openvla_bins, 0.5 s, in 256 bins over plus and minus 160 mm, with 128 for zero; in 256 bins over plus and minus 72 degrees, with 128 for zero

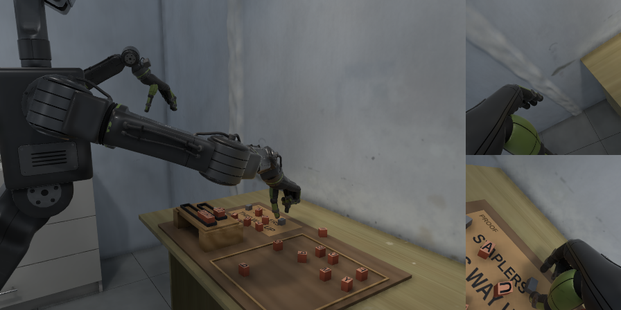R 155 178 1143, 5 97 25, 68 -22 70, 20, tips 15 22 124, 15 72 125, 6 44 75, -10 40 66, -21 39 60. L -281 -182 1423, 1 98 20, -80 13 -58, 96, tips 15 12 123, 21 -106 124, 4 -106 125, -13 -107 122, -28 -104 102. Base. Camera 462, -1 -98 -20

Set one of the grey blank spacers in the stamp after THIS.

127 139 131 129 130 129 55 128 128 128 128 128 128 128 128 128 128 128 128 128 128 128 128 128 128 128 128 128 255 128 128 128 128 128 128 128 128 128 128 128 128 128 128 128 128 128 128
